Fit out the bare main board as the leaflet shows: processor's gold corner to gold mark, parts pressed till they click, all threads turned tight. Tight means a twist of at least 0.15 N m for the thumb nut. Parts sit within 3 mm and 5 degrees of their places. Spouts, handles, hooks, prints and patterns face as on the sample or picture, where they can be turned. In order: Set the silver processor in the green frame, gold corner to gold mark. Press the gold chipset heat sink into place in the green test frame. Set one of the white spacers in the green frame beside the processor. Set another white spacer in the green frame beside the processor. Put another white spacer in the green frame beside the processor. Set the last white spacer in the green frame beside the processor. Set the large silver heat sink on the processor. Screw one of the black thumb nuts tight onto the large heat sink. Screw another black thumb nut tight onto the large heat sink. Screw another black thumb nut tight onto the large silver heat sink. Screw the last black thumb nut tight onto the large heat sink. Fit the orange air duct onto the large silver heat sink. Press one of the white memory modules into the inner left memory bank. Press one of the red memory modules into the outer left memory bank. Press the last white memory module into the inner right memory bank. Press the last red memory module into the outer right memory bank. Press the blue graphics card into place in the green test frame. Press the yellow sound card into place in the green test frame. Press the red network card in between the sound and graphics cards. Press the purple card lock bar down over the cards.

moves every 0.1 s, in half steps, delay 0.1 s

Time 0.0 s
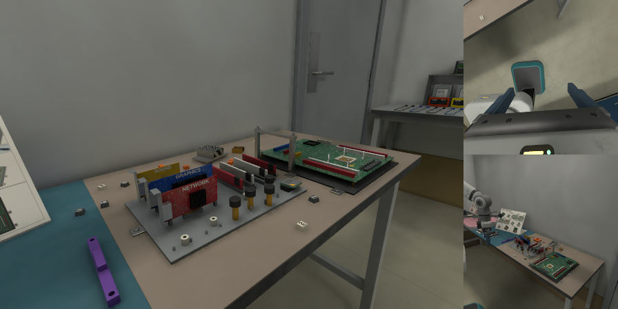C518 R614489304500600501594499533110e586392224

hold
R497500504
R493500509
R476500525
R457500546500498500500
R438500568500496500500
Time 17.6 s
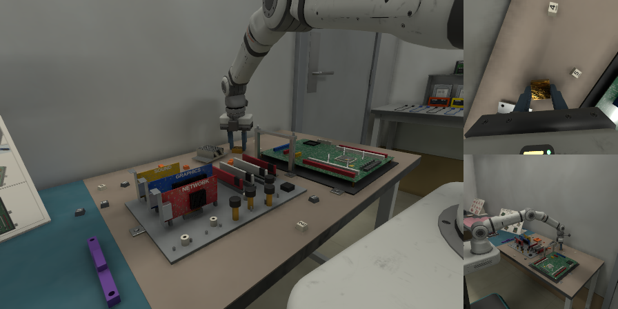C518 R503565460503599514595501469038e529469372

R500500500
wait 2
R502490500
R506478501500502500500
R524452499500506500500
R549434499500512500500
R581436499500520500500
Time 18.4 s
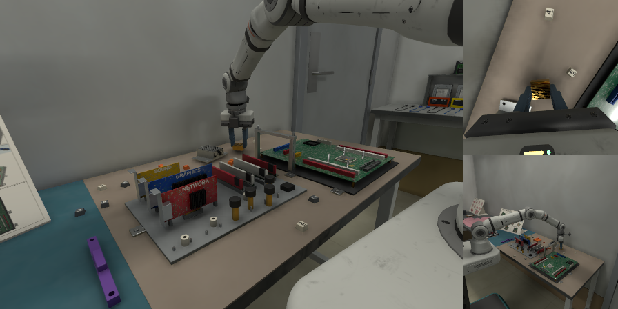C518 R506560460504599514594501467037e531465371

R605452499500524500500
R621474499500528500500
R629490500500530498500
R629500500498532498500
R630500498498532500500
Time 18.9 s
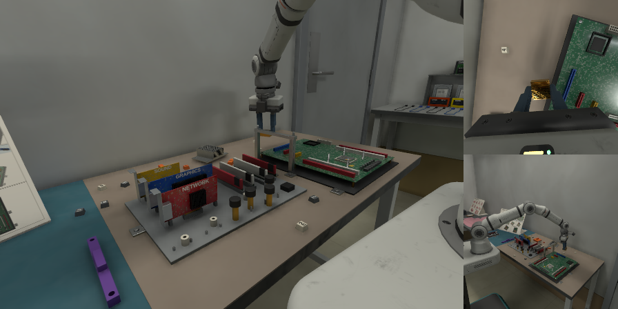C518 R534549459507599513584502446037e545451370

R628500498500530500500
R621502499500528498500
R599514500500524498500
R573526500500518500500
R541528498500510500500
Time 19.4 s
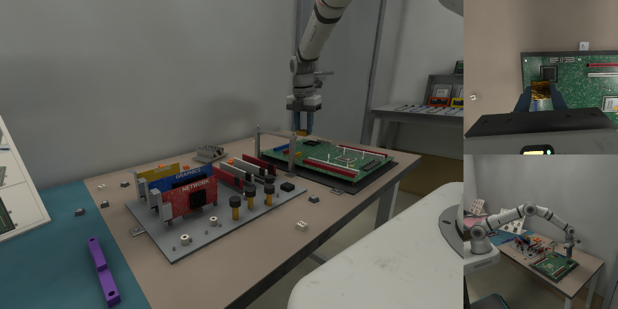C518 R566551459510599510567501426037e561451371

R516522498
R504510501500502498500
R502504500
hold
hold
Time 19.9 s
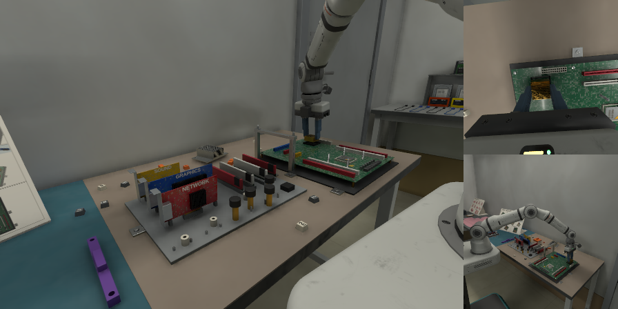C518 R572556459511599510563501422037e564454372

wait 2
R498500502502498500500
R498502502
R500504500
R500506500
R500508500
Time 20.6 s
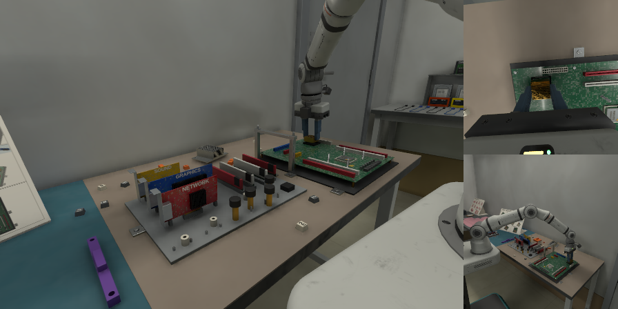C518 R572556459511599511564501423037e564454372

R500510500
hold
hold
hold
R500510498
R500516498
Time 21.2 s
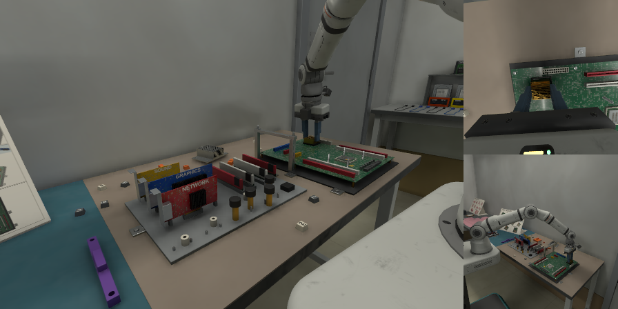C518 R572557459510599511564502423037e564454372

R500520498
R500526500
R500530500
R500534498
R500540498
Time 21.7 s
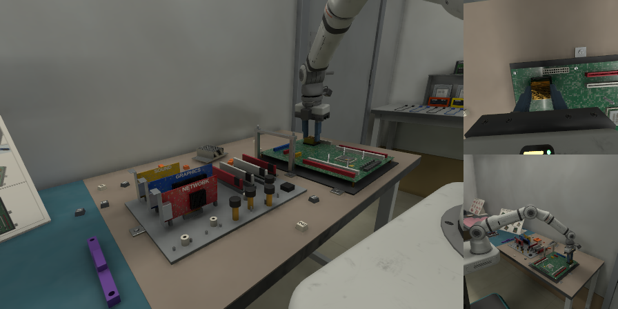C518 R572557459509599512564503423037e564455373

R500544498
R500550498
R500554498
R500558498
R499506506498500500500
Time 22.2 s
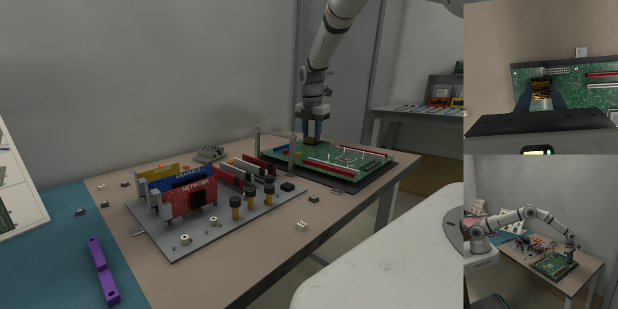C518 R572558460509599513564504423037e564455373

hold
hold
hold
hold
hold
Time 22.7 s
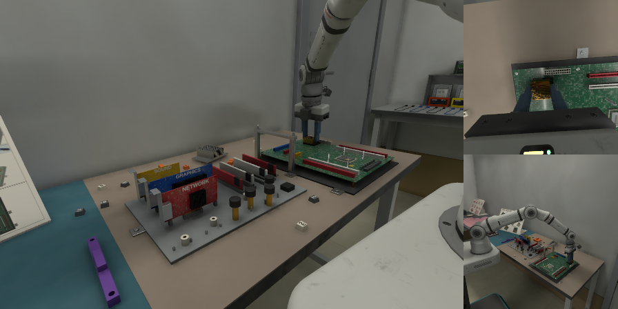C518 R571557460509599513564504423037e564455372

hold
R502504500
R502502500
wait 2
R502504498
R502506498
R500508500
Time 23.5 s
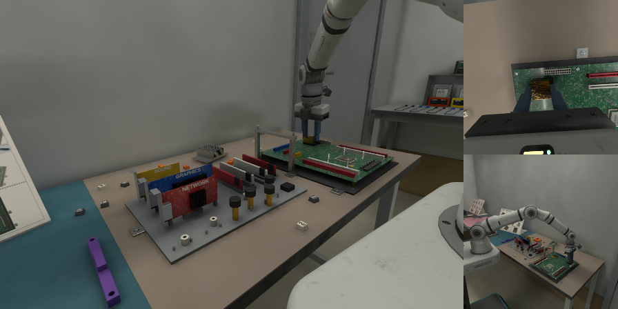C518 R572557460509599512564503423037e564455372

hold
hold
R500510500
R500514500
R500520500
R500524500
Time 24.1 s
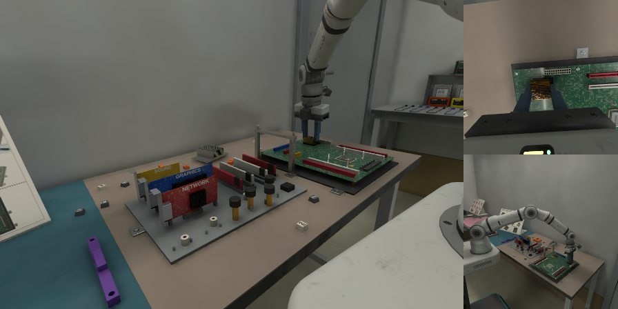C518 R571557460509599513564504423037e564455373

R502530500
R502534500
R502540500498500500500
R502544500
R502548500
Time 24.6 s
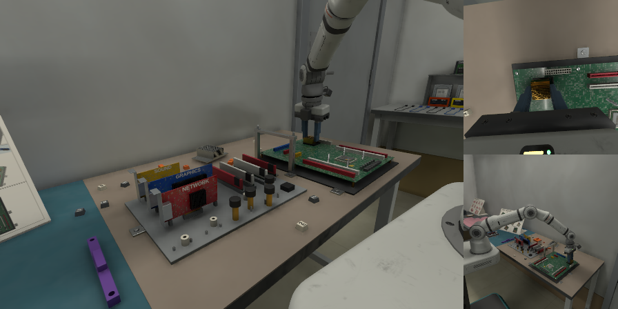C518 R571558460508599514564506423037e564455373

R502554500
R502558500
R501508508498500500500
hold
R501508506
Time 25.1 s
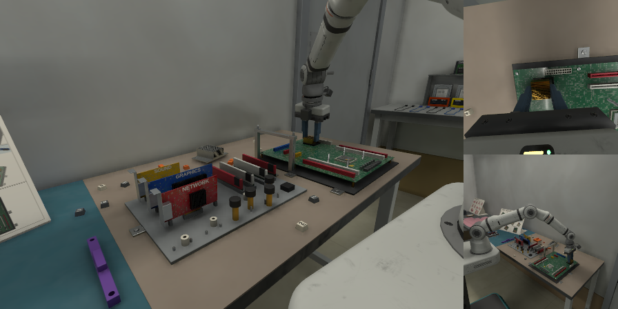C518 R571558460508599515564506423037e564454372

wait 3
R504506503
R504504503
hold
R504502503
hold
hold
R504508503
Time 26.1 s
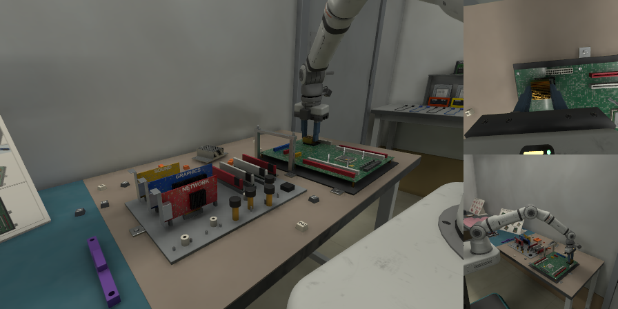C518 R571558461508599514563506423037e564455372

R504514503
hold
hold
R504516503
R504522503
R504526503
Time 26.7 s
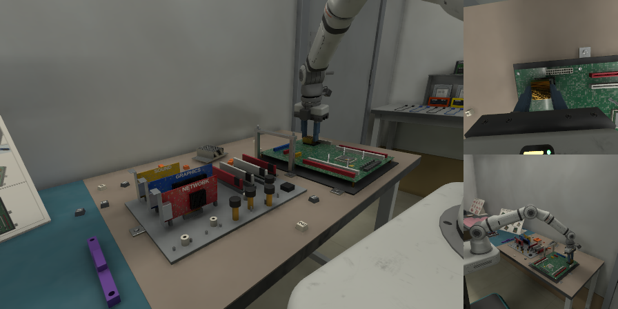C518 R571558461508599515563506423037e564455372

R504532503
R504536503
R504542503
R504546503
R504550503
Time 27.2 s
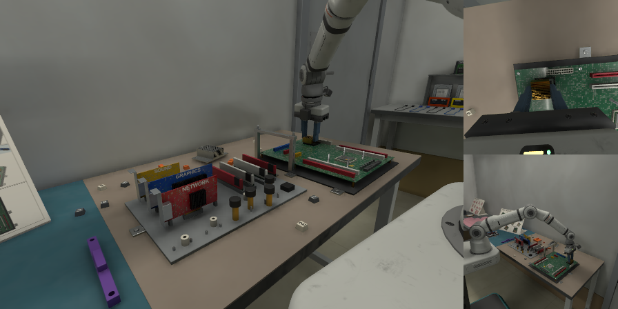C518 R571558461508598516563507423037e564455373

R504556503
R504560503
R503566505
R501508508498500500500
R501510510
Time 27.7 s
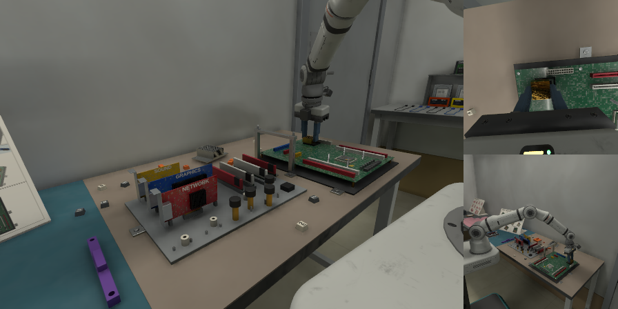C518 R571558461508598517563508423037e564455373

hold
hold
hold
hold
hold
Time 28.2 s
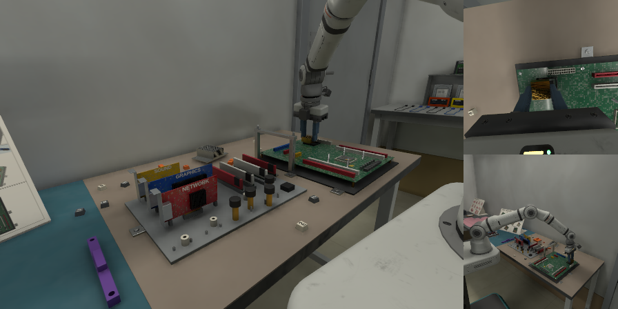C518 R570558462507598516563508423037e564455372

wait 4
R506504503
R508498501
R511496493494500497500
R516494486491500495500
R512496488493500495500
R505498493496500497500
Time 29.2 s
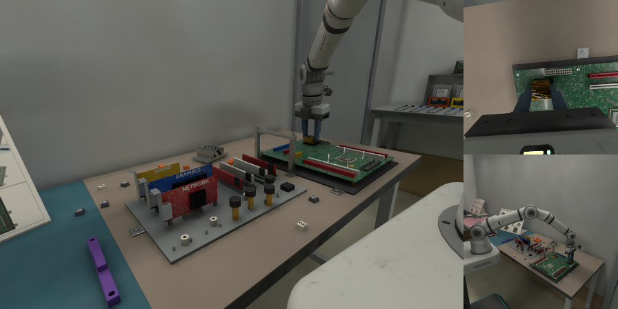C518 R572557461508599513563505423037e564454372

R501500496
hold
hold
hold
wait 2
R498500500498500500500
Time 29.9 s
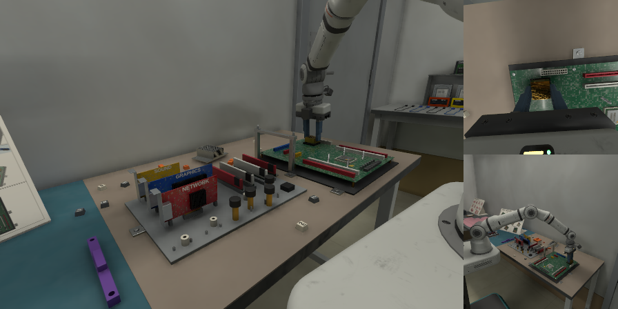C518 R573557459510599510563502422037e564454372

hold
R498502498
R498502498
R500504500
R500506500
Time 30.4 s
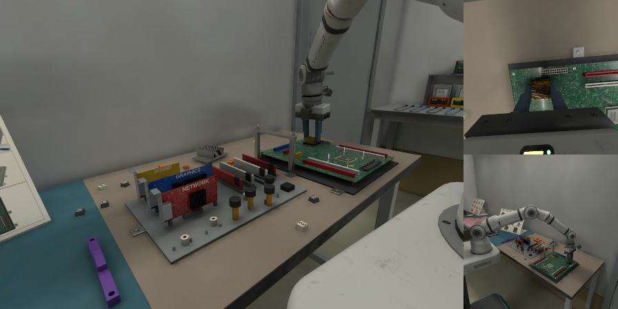C518 R572557459510599510563501422037e564455372

R500508500
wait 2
R500506500
R500510500
R500514500
R500518498
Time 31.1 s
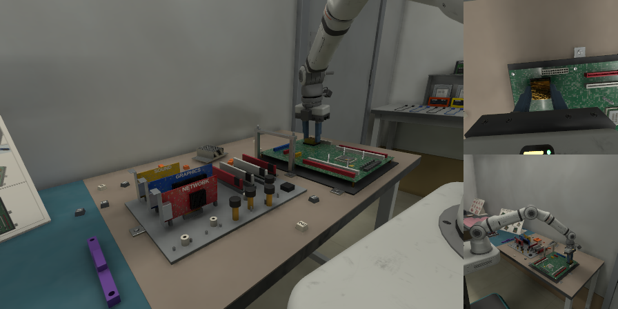C518 R572558459510599510563501422037e564456373

R500522500
R500526500
R500532500
R500536500
R500542500
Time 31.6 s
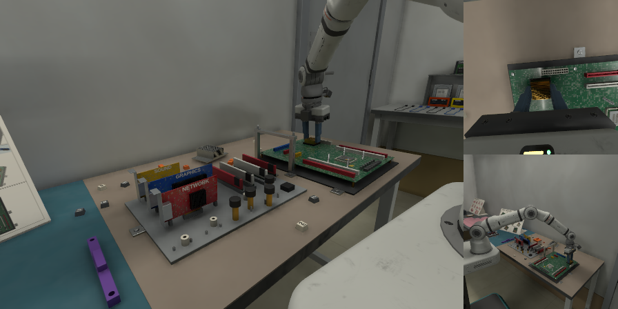C518 R572559459511599510563501422037e564456373

R500546500
R500552500
R500556500
R499506504498500500500
R500506502
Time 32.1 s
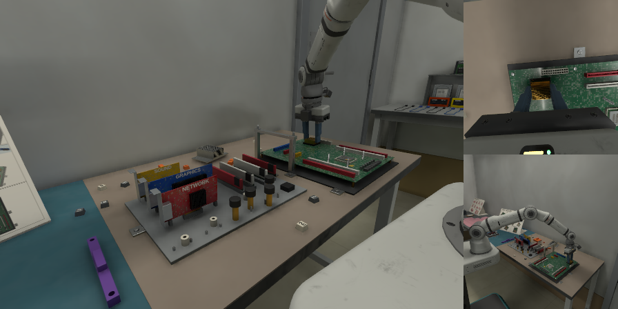C518 R572559459511599511563501422037e564457373

hold
hold
hold
hold
R500504500498500502500
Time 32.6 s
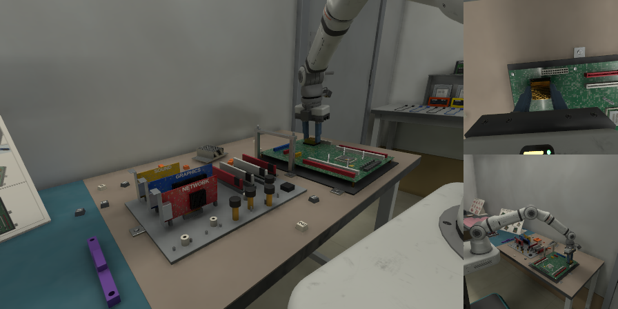C518 R572559459511599510563501422037e564456373

hold
R500502500
R500500500
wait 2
R500500500500500502510
R500500500500500502507
hold
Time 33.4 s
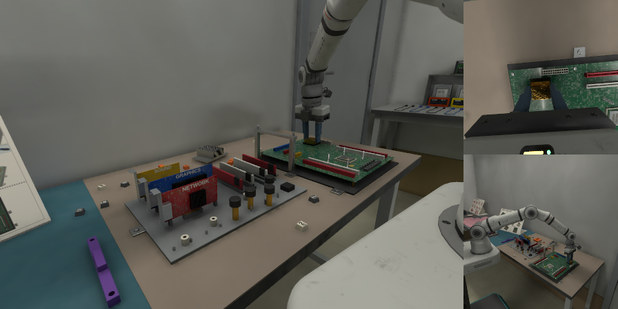C518 R572559459511599510563501422037e564455373

hold
hold
hold
R500494500
R498482498
R491454489500498500500
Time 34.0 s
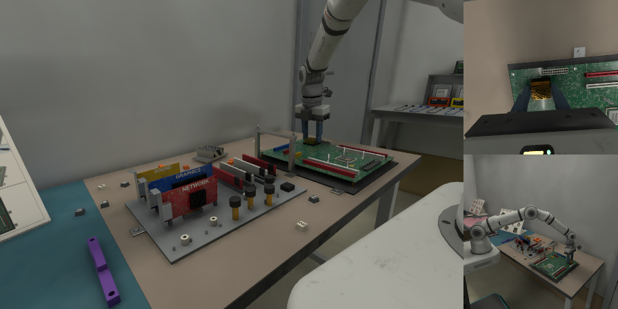C518 R572558459510599510563501422044e564455373

R482430473498494500500
R465412451498492502500
R447410430498488502479
R436428412497486504500
R429452401495484503500
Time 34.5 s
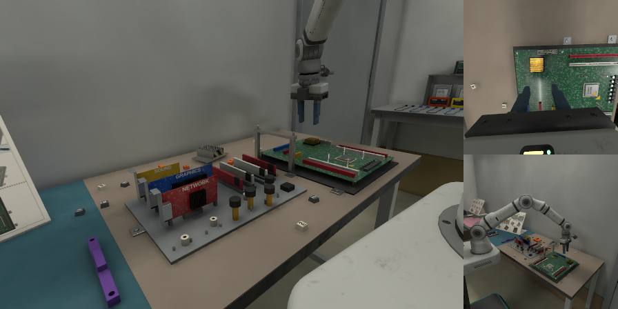C518 R565540449509599510568501426044e561437363

R428476397495484503500
R426492397495484503500
R426500397495484503500
R428500397495482503500
R428500397495482503500
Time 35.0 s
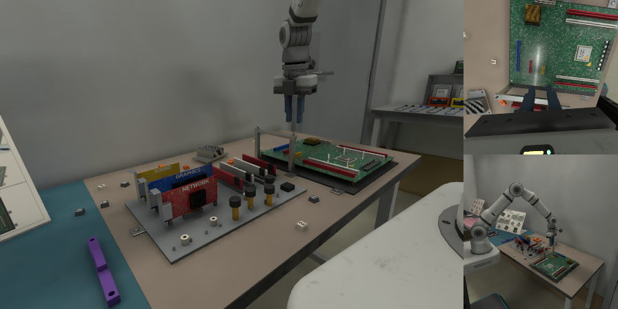C518 R543534420504600508579501439023e552418346

R426500397494484503500
R425502399494484503500
R427506399495484503500
R428520397496484501500
R428538397496484501500
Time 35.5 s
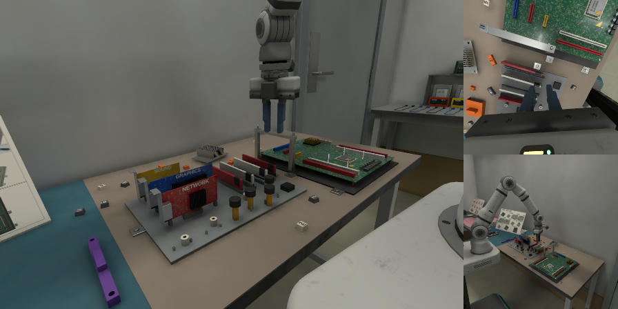C518 R524535392501600505587501452023e544408332

R431564403495484503500
R438580410495484503500
R451582431496488501500
R466570453496492501500
R481546475
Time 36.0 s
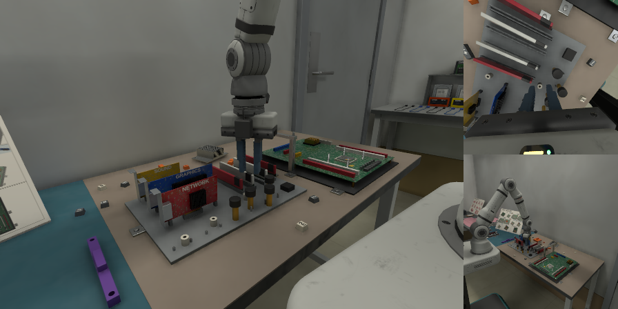C518 R507553369500600501593500463023e531412331

R493522489
hold
R500502500
hold
hold
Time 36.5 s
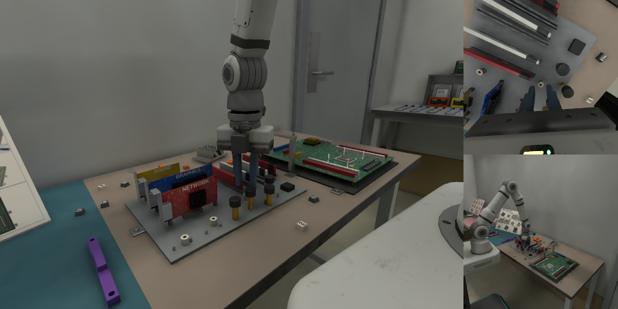C518 R506558367499600500593501464023e527415334

hold
R500502500
R500506500
R500516500502500500500
R500524500
R500528500
R498526502
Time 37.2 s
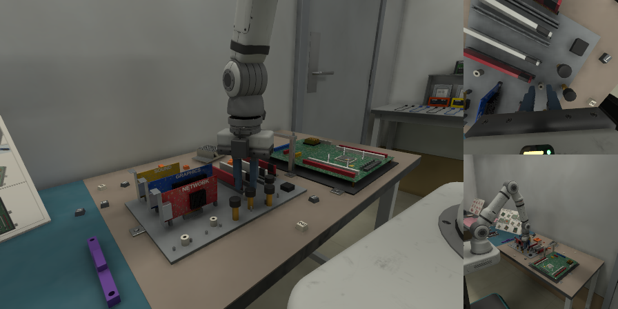C518 R506560367499600501593501464023e526417336

R500520500
R500510500
hold
R500500500
R500500500500500500487
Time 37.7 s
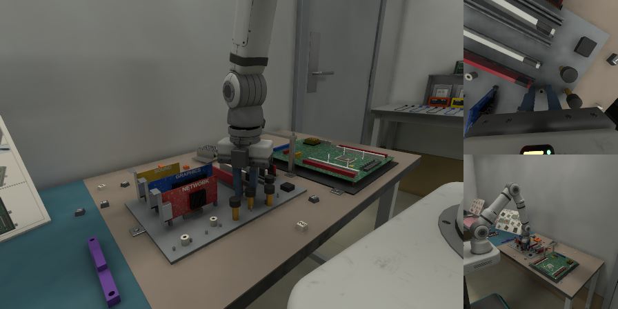C518 R506565367499600501593501464023e524420338

hold
hold
hold
hold
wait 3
R500490498
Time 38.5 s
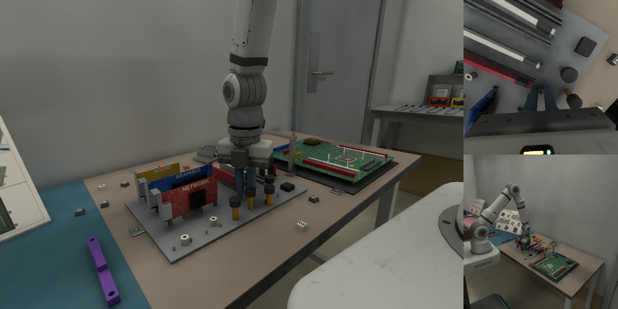C518 R506565367499600501593501464012e524420338

R502478500
R509452505
R522434515
R546436533
R570452550
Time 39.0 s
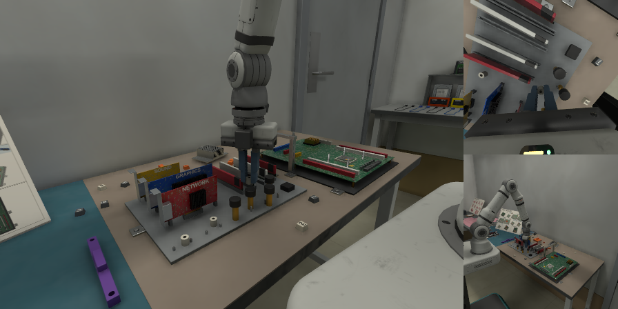C518 R509554369499600501593501464012e529414333

R588474563
R601490571
R607500576
R607502576
R607502574
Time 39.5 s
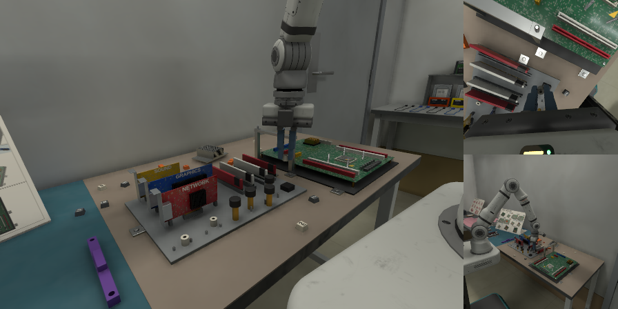C518 R532549385499600501593502464012e545412338

R607500574
R605500573
R599502570500500498500
R583508558
R563512543
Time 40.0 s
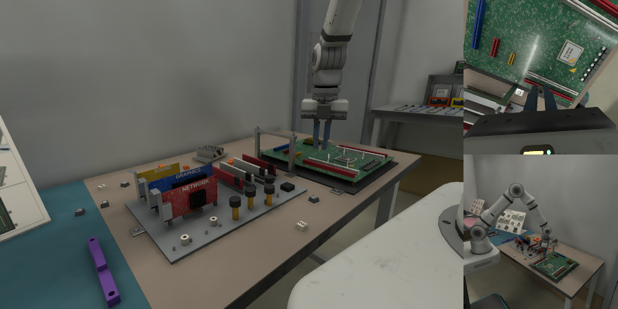C518 R562549407499600501593501464012e561418347

R537516525
R515518510
R503512505
hold
R500500500
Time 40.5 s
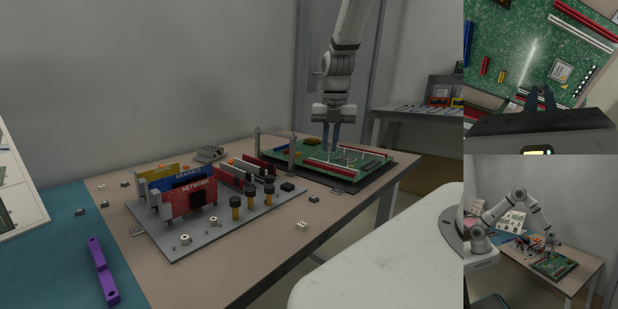C518 R569553411500600501593501464012e566423352

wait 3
R500502500
hold
R500504498
R500504498
R500506500
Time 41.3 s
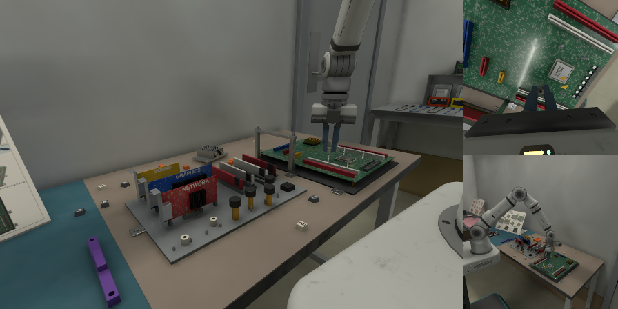C518 R569554411500600501593500464012e566423352

R500508500
R500510500
R500510500
R500510500
R500510500
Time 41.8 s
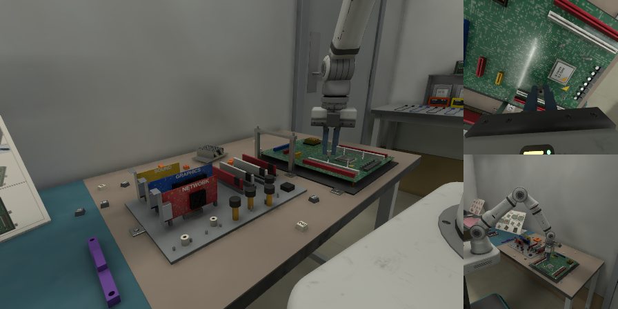C518 R569556411500600501593500464012e566425353

R500510500
R500510500
R500510500
R500510500
R500510500
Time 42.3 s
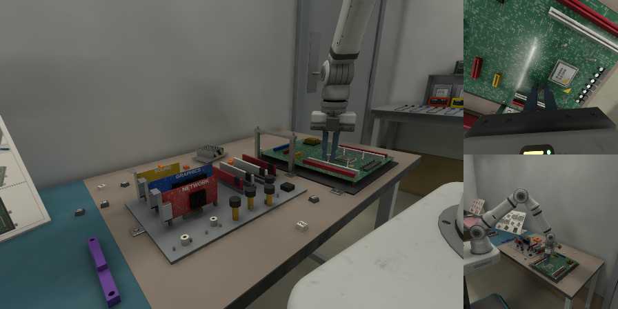C518 R569559411500600501593500464012e566427355

R500510498
R500508498
hold
hold
R500502500500500500508
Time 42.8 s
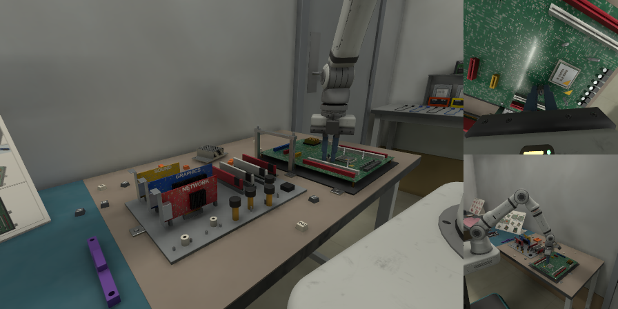C518 R569561411500600501593501464012e566428356

hold
hold
hold
hold
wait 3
R500490500
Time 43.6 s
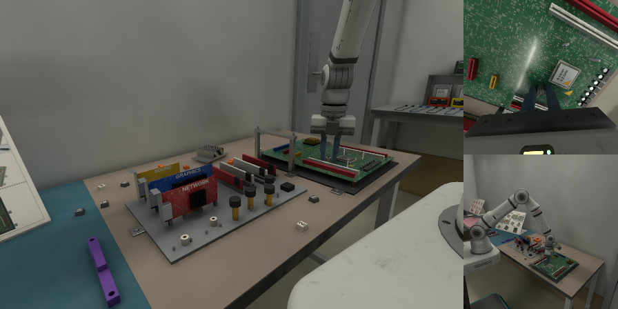C518 R569561411500600501593501464020e566428356

R496478499
R482450496
R463424491
R434402483
R404396476500500500503
